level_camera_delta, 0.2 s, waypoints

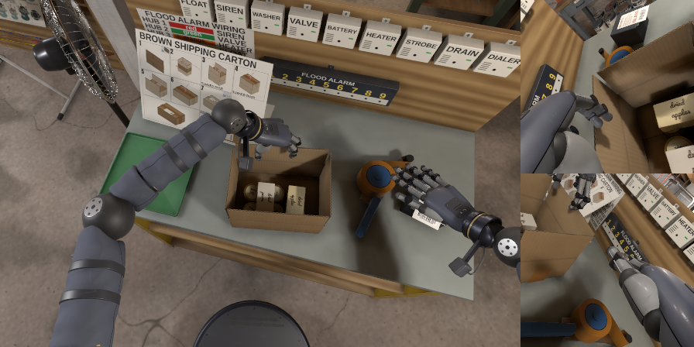R 364 762 213, -12 97 19, -52 -23 83, 27, tips 55 104 74, 26 141 100, 4 151 106, -17 144 98, -40 123 85. L 35 790 373, 0 100 0, -98 0 -18, 70, tips 15 -4 125, 24 -89 126, 6 -89 125, -10 -40 66, -21 -40 59. Base. Camera 992, -1 93 37, 100 1 0

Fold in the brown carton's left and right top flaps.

R499500499500500500501t500499500i500503496m500503496r500500500l500500500 L488475486500500500501t500500500i500500500m499499500r500500499l500500500 B500500500
